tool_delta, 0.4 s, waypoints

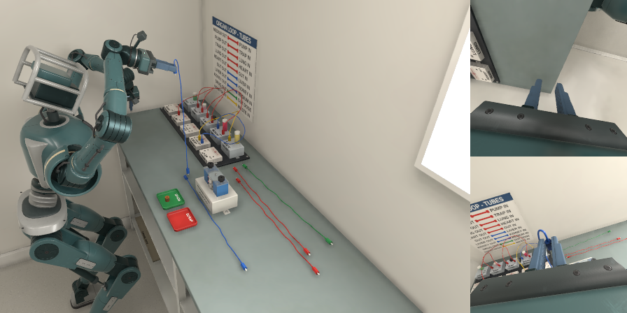R -214 469 1275, 88 36 31, 34 -1 -94, 13. L -503 798 1610, -19 92 36, -89 0 -46, 28. Base. Camera 973, 1 55 83, 100 -2 0

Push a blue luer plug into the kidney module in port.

R500500500500500500487 B500500500
